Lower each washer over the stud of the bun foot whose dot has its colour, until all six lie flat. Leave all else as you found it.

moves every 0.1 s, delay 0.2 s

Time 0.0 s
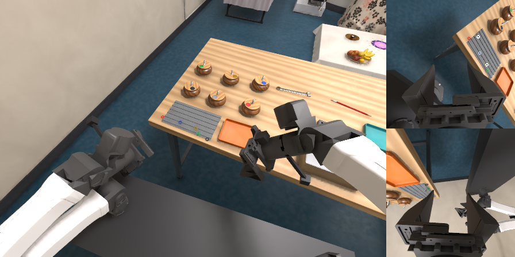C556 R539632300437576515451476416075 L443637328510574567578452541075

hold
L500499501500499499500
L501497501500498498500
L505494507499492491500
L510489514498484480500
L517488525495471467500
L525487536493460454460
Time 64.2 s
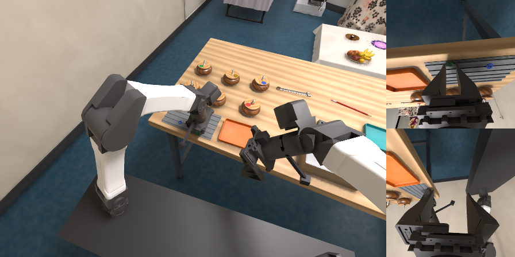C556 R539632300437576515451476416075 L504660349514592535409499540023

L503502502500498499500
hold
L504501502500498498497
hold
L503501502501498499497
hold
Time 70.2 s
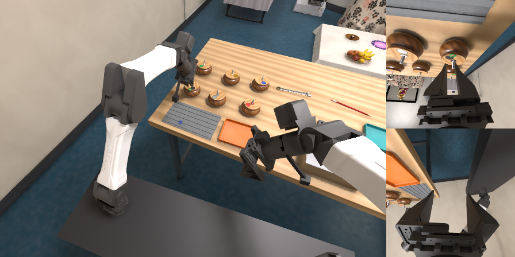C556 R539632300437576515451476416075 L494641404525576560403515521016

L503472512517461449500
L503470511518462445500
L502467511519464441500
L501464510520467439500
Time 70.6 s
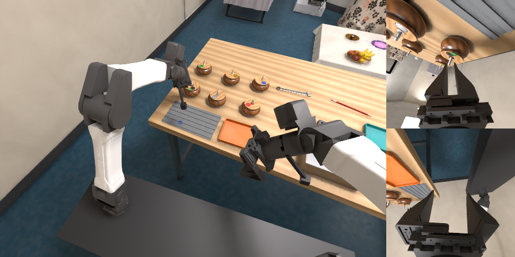C556 R539632300437576515451476416075 L493641403526564573410544494016

L501468506519470438500
L501474502517473439500
L501485499514478446500
L499495498511482454500
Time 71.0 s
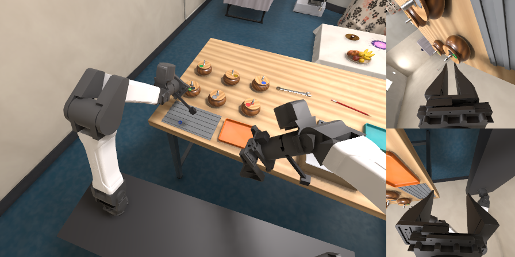C556 R539632300437576515451476416075 L492643400526541587451584476016

L500500501509487465500
L501500505508491475500
L501496509507494483500
L501493510
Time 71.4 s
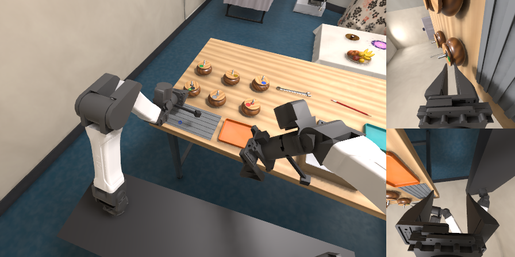C556 R539632300437576515451476416075 L492648398525529593486596474016

L500493508
hold
hold
hold
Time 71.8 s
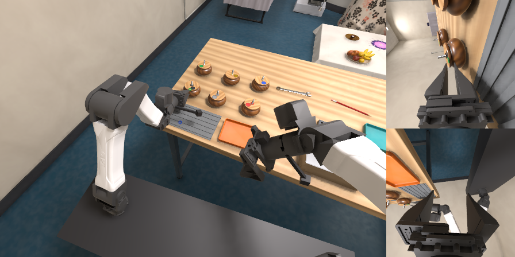C556 R539632300437576515451476416075 L492648400524524594494597477016

L500499503501499499500
L500504505499499500500
L500504507
L501503508
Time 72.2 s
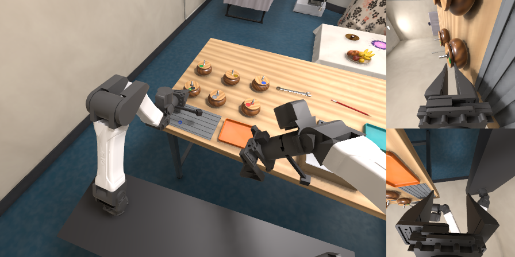C556 R539632300437576515451476416075 L492648400524523594494597478016

L501504507499500501500
L501505506
L501505505
L501505504
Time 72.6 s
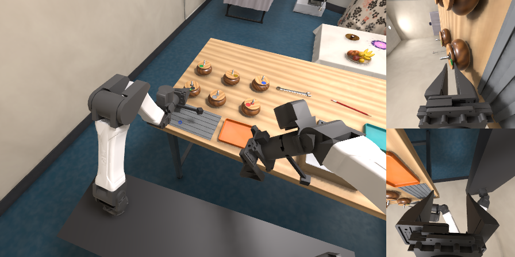C556 R539632300437576515451476416075 L493647403524522595495598479016

hold
hold
hold
hold
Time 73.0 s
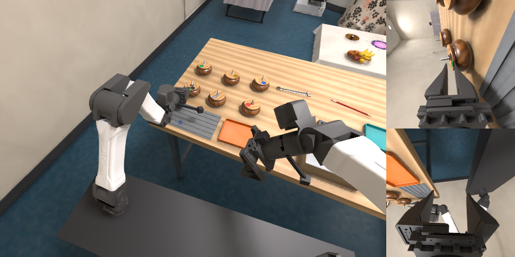C556 R539632300437576515451476416075 L493647404524522595495598479016

L499502501499500500500
L499500501500499500500
L499500501501499500500
L498501501
L498502502
hold
L498502501
L498501501500499500500
hold
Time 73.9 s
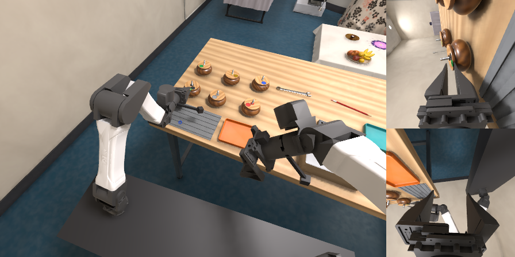C556 R539632300437576515451476416075 L493648404524521595495598479016

hold
L498500501500499500496
hold
L498500501500499500497
hold
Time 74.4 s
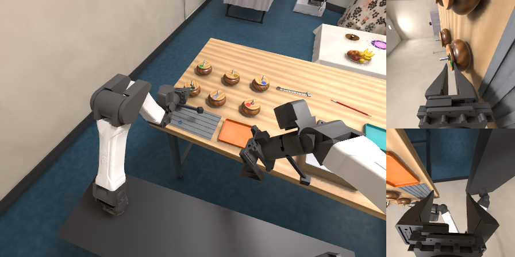C556 R539632300437576515451476416075 L493648404524522595495598479012

L498501501500499500497
hold
hold
hold
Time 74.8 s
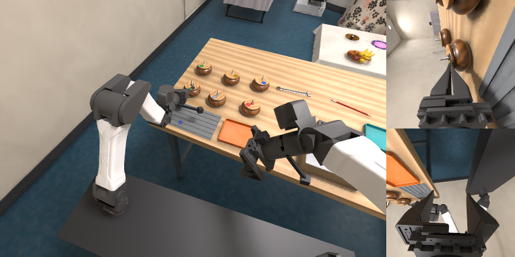C556 R539632300437576515451476416075 L493648404524521595495598479001

L499497500500500500497
L499493499
L500488499499501501500
L502485501498502502500
L507485507496504503500
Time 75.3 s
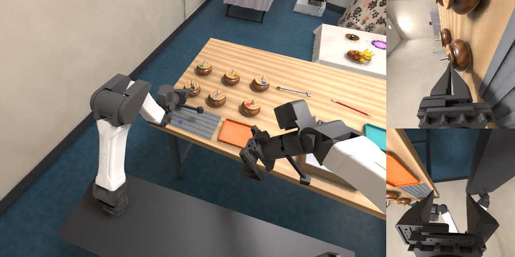C556 R539632300437576515451476416075 L493647404524521595495598480001

L512486515494506503500
L516487525494508503500
L518489534493509503500
L521491541494510503500
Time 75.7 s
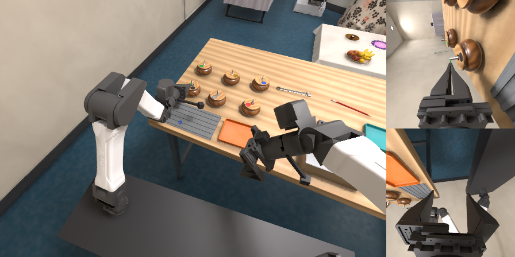C556 R539632300437576515451476416075 L494640406526520595495598480001

L522496544494511503500
L523500545494511503500
L523503547495511503500
L522506547496511503500
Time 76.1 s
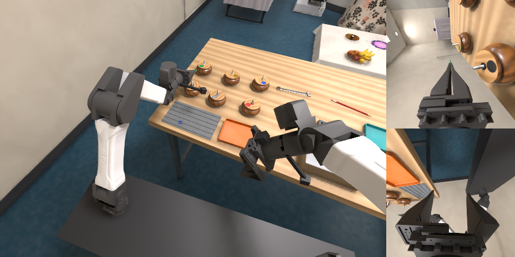C556 R539632300437576515451476416075 L499631420532519593493598482001

L520509546497510502500
L518514540497510502500
L515516533497508502500
L512517526497507502500
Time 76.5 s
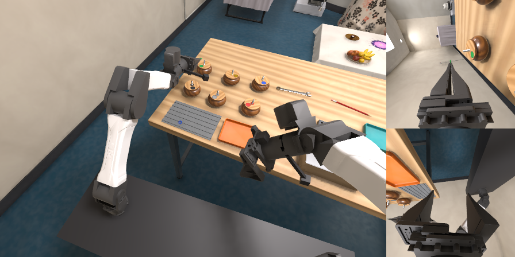C556 R539632300437576515451476416075 L506627436540517590492599485001

L509517520497506502500
L506517514497505502500
L505516509497504502500
L504517505
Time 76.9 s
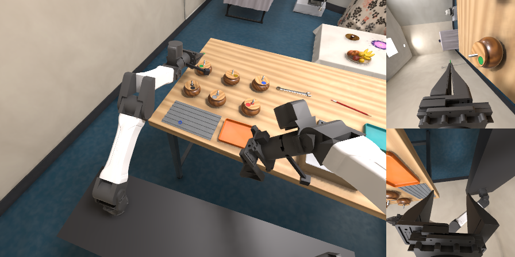C556 R539632300437576515451476416075 L509628448546515588491599487001

L504516504497503502500
L503515504
L502514504
L502514504498502501500
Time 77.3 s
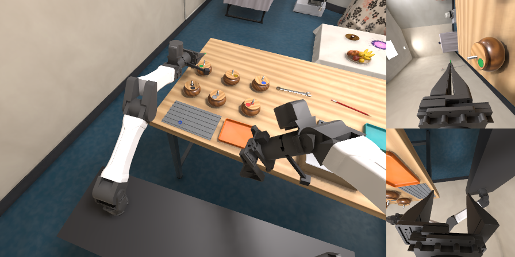C556 R539632300437576515451476416075 L511631450547516587490599487001

L502513504498502501500
L502514504
L502514504498502501500
L502517502
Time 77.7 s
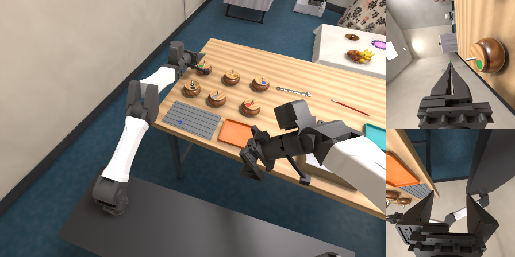C556 R539632300437576515451476416075 L511633452548516586490599487001

L501519501
L501518500497501502500
L501515500497501502500
hold
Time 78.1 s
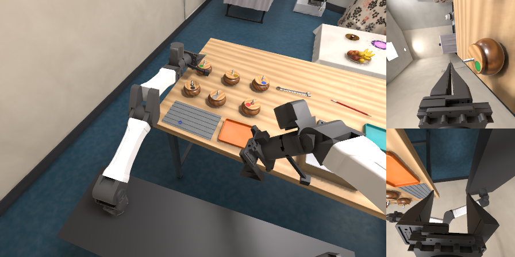C556 R539632300437576515451476416075 L511635453549516586490599487001

L501509499
hold
hold
L500506499
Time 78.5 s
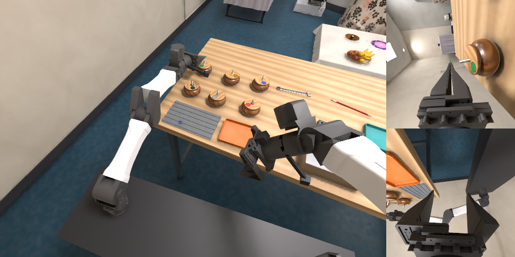C556 R539632300437576515451476416075 L512637453549517585490599486001

L499506500499500500500
L499510500498499501500
L498514499
L498516499497499501500
L498513499498499501500
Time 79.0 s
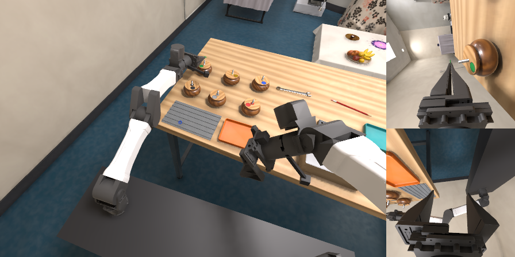C556 R539632300437576515451476416075 L512638453549518585489598485001

L498506500
L499505501500499500500
L499499501
L499495500
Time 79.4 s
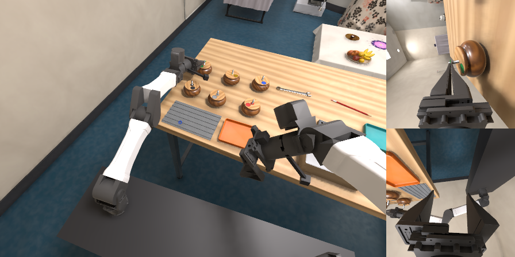C556 R539632300437576515451476416075 L511643453548521585488598482001

L498495500
L497497499499499501500
L498498499
L498500499499499501500
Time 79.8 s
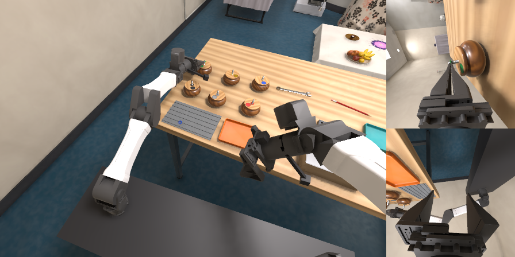C556 R539632300437576515451476416075 L511643452548521585488598482001

L499506500499500501500
L500511500499501500500
L501512500
hold
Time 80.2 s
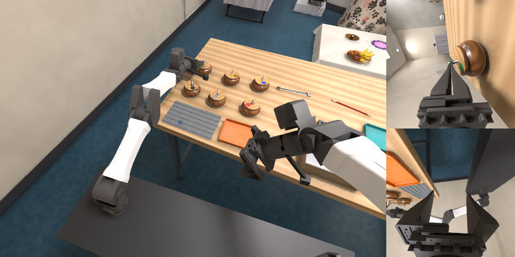C556 R539632300437576515451476416075 L511643452548522585488598482001

hold
hold
hold
L500506500499500500500
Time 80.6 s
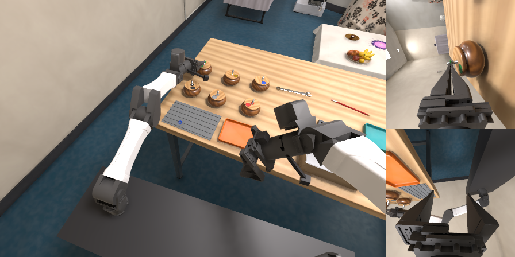C556 R539632300437576515451476416075 L511644452548521585489598482001

L500508500
L500511499
L501513499
L501514500499501500500
L500515500498501501500
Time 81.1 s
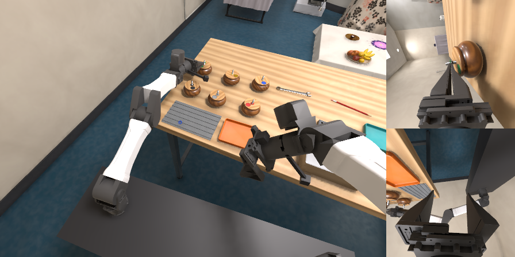C556 R539632300437576515451476416075 L511645452549521585489598482001

L500514500
hold
hold
hold
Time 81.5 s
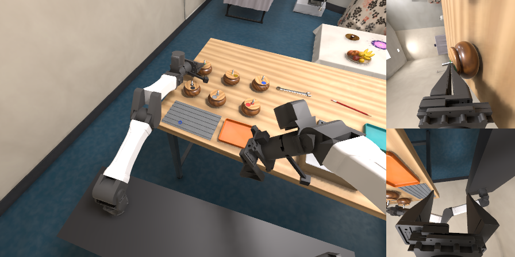C556 R539632300437576515451476416075 L511647453549521585489598482001

hold
L500500500500500500500
hold
hold
hold
L500501500500500500512
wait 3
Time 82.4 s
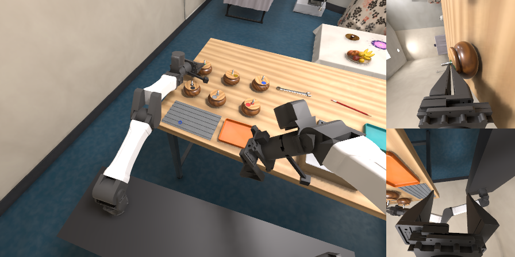C556 R539632300437576515451476416075 L512646453549519585490598484013

L499504499
L499499499
L499496499499500501500
L498495498
L498495498499499501500
L497495498499499501500
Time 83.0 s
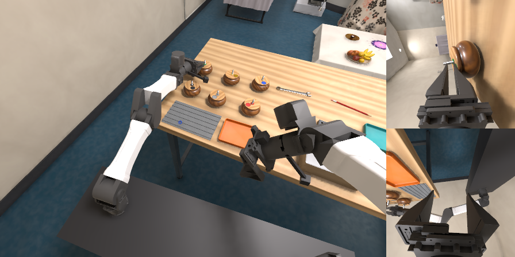C556 R539632300437576515451476416075 L512646453549519585490598484013

L497494499499499501500
L497494499
hold
hold
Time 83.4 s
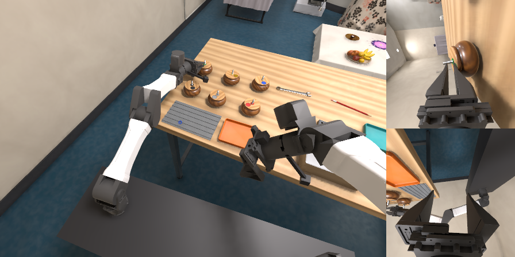C556 R539632300437576515451476416075 L511645452549521585489598482013

L498496500500499500500
hold
L498495501
L498493501
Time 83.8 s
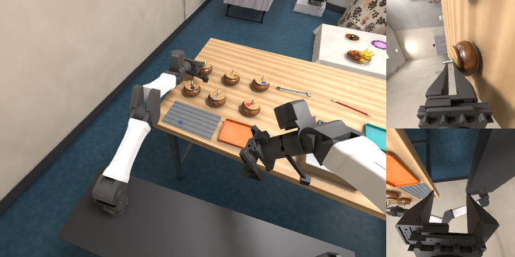C556 R539632300437576515451476416075 L511645452548523585489597481013

L498489499501500500500
L497483497501500501500
L495475495501500503500
L495471492502500506500
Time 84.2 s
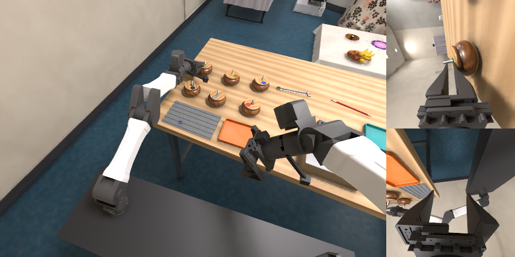C556 R539632300437576515451476416075 L511645451548523585489597480013

L497475486504501512500
L499485479504503519510
L498496472504504526500
L497503463504507532500
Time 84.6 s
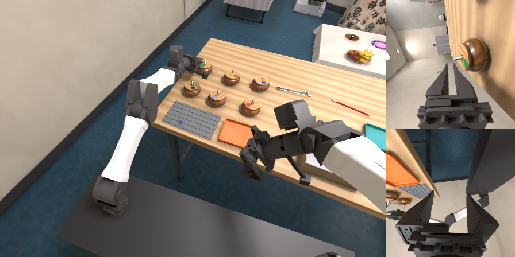C556 R539632300437576515451476416075 L510638449548523585486597482013

L495508451504509539500
L490512440504512544500
L484513429504514548500
L477516421504517549500
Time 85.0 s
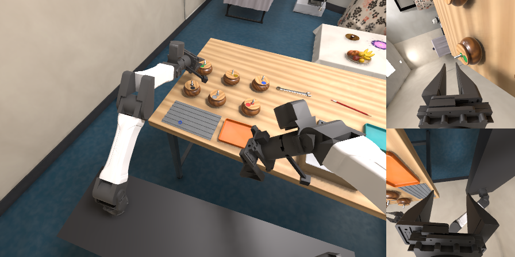C556 R539632300437576515451476416075 L510636437545534582458590487023

L471521415504519550500
L466525411503521549500
L460528411503522548500
L455527412503523546500
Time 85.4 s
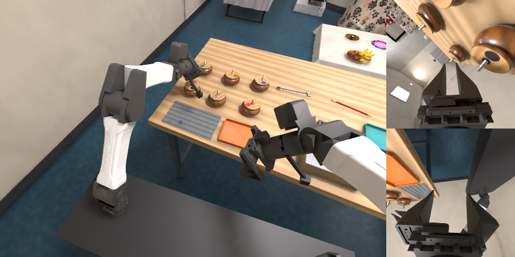C556 R539632300437576515451476416075 L507637417541547578428569496023

L451526415503523544500
L452524420503522540500
L456523428503521535500
L463523439503518529500
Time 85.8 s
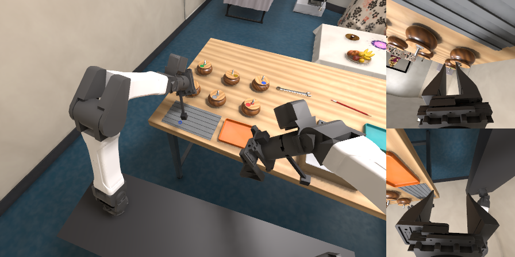C556 R539632300437576515451476416075 L498644390534562571407534515023

L472523454502514522500
L480521470501509515500
L487518484500505510500
L493513494
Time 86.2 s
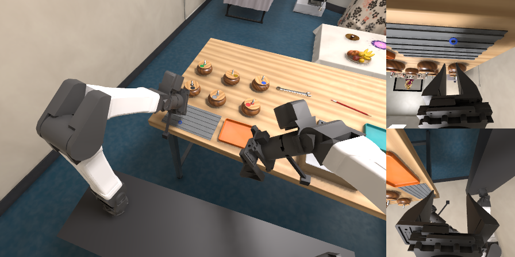C556 R539632300437576515451476416075 L486652368527571565406505534023

hold
L499503502502501501500
hold
hold
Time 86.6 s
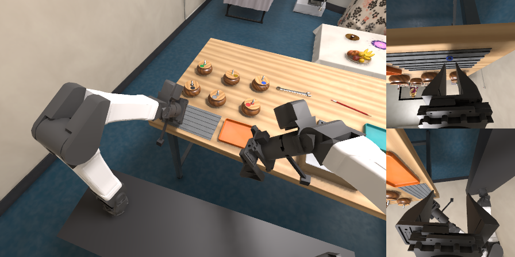C556 R539632300437576515451476416075 L484657364524574563407500536023

L501501502500499500500
L502503501499498499500
L502505501499497498500
L503506501499497498500
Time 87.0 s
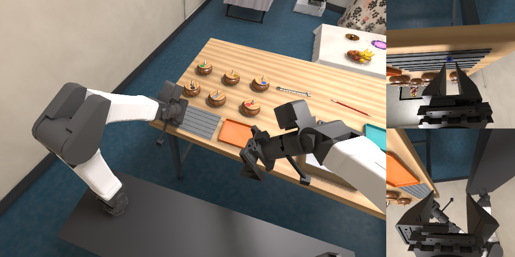C556 R539632300437576515451476416075 L484657364524573564407499536023

L503506502499497498500
L502506502
L502505503
L502503503500499499500
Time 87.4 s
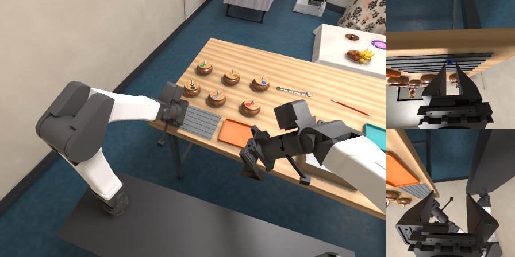C556 R539632300437576515451476416075 L484659364524575562406501535023

hold
hold
L501501502500499499497
hold
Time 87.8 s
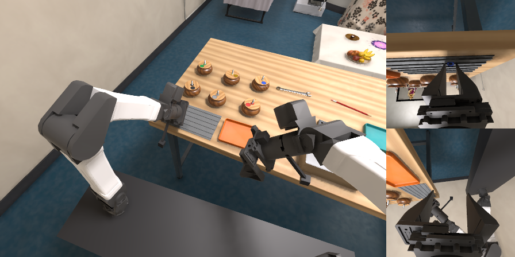C556 R539632300437576515451476416075 L484660364524575562406501534023

L501501502501499500497
hold
L500501502501499500497
hold
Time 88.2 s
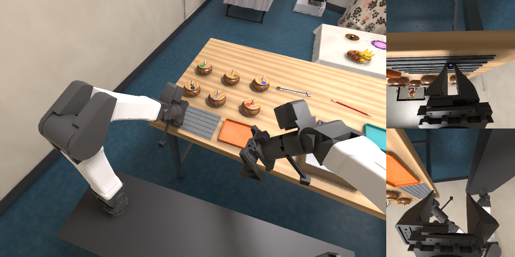C556 R539632300437576515451476416075 L485660364524575562406502534017

hold
L500500500500500500500
hold
L500500500500500500496
L500500500500500500509
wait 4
L500500500500500500510
L500500500500500500505
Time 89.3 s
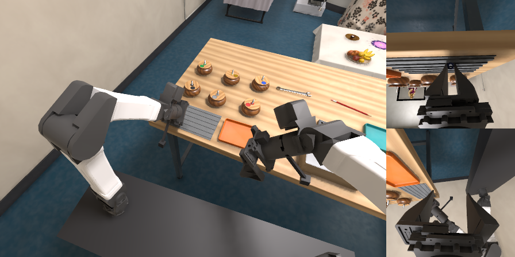C556 R539632300437576515451476416075 L485660364525575562406502535015

hold
hold
hold
hold
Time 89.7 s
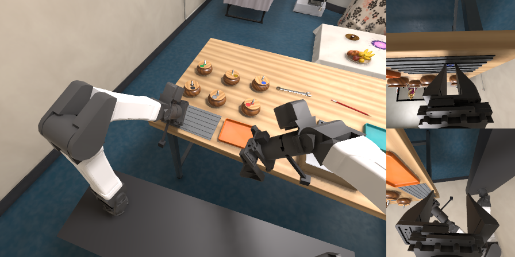C556 R539632300437576515451476416075 L484660364524575562406502535020

L501500500500500500503
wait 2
L502497500500501499500
L502494500
L501492500501502501500
L500490500503502502500
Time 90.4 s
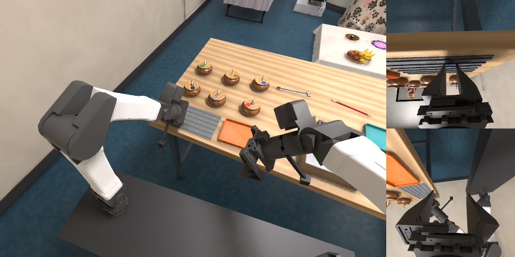C556 R539632300437576515451476416075 L484660364524575562406501534023

L499492499503503503500
L498494498
hold
hold
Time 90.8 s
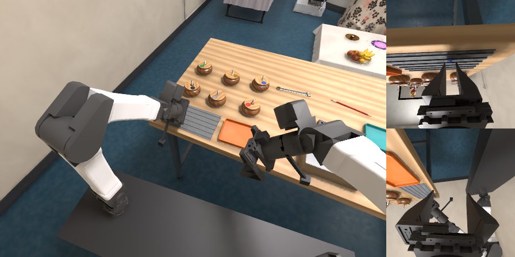C556 R539632300437576515451476416075 L485657365525573563407500536023

hold
L498500498
L499498499500501501500
L500496499499504502500
L499497496496512508500
L497500492492523515500
